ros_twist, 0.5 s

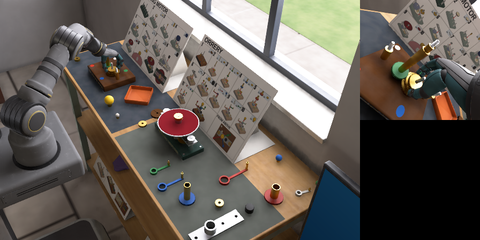R 487 396 59, 0 0 -100, 100 3 0, 44, tips 13 11 105, 20 67 106, 6 68 106. Base. Camera -1 -1002 1043, 38 64 -66, 86 -51 0

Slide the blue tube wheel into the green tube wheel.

twist: {linear: {x: -0.007, y: -0.078, z: 0.113}, angular: {x: 0.00, y: 0.00, z: -0.07}}
gripper: {position: 0.034}
thumb: {thumb_x: 0.000, thumb_y: 0.009, thumb_z: -0.001}
index: {index_x: 0.000, index_y: -0.006, index_z: -0.001}
middle: {middle_x: 0.000, middle_y: -0.009, middle_z: -0.001}
cmd_vel: {linear: {x: 0.000, y: 0.000}, angular: {z: 0.000}}
